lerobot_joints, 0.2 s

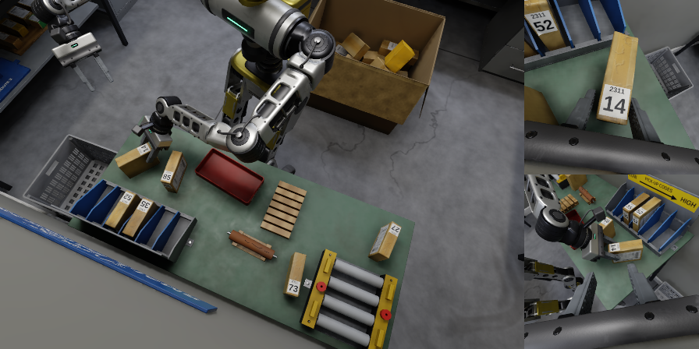R joints 56 65 -42 100 -66 77 -50, 457 -229 271, 15 71 -69, 98 -20 0, 47. L joints 75 6 -102 89 -145 68 84, 493 -79 74, 59 -17 -79, -27 -96 0, 48. Torso joints 440. Base. Camera 608 490 987, -32 -23 -92, -66 75 4
{"right_j1.pos": 56.0, "right_j2.pos": 64.9, "right_j3.pos": -42.3, "right_j4.pos": 99.8, "right_j5.pos": -65.8, "right_j6.pos": 77.2, "right_j7.pos": -49.6, "right_grip.pos": 43, "left_j1.pos": 74.7, "left_j2.pos": 5.8, "left_j3.pos": -102.2, "left_j4.pos": 89.5, "left_j5.pos": -144.6, "left_j6.pos": 68.0, "left_j7.pos": 83.5, "left_grip.pos": 44, "t1.pos": 440.2, "forward.pos": 0.0, "left.pos": 0.0, "turn_left.pos": 0.0}

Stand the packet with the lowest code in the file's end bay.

{"right_j1.pos": 56.2, "right_j2.pos": 64.9, "right_j3.pos": -42.2, "right_j4.pos": 99.8, "right_j5.pos": -65.7, "right_j6.pos": 77.4, "right_j7.pos": -49.5, "right_grip.pos": 43, "left_j1.pos": 75.7, "left_j2.pos": 5.7, "left_j3.pos": -103.0, "left_j4.pos": 89.7, "left_j5.pos": -143.9, "left_j6.pos": 67.7, "left_j7.pos": 84.2, "left_grip.pos": 44, "t1.pos": 438.9, "forward.pos": 0.0, "left.pos": 0.1, "turn_left.pos": 0.0}
